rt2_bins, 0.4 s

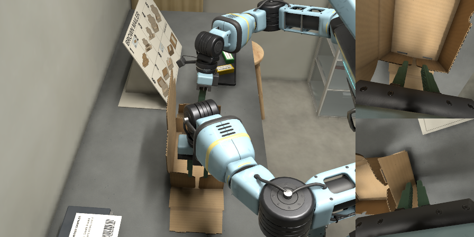R 535 -199 59, 8 25 -96, 0 -97 -25, 12. L 534 111 75, 0 -1 -100, -100 0 0, 31. Base. Camera 544 815 901, 5 -74 -67, -100 -7 1

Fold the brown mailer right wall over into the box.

0 130 151 142 150 104 119 147 128 128 128 128 128 128 182 128 128 128
